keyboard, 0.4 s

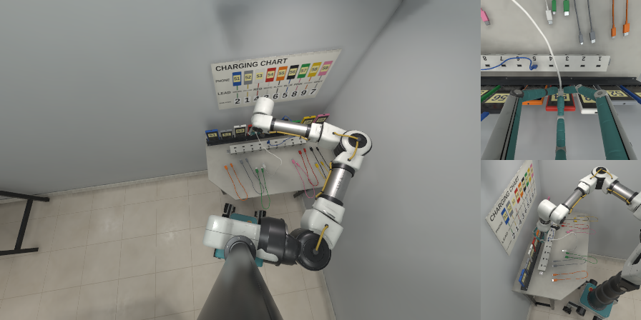R 88 921 533, -3 98 18, -93 -10 35, 12, tips 0 -12 198, 10 5 199, -11 6 198. Base. Camera 1082, 0 93 36, 100 0 0

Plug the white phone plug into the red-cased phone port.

> a1 w3 x12
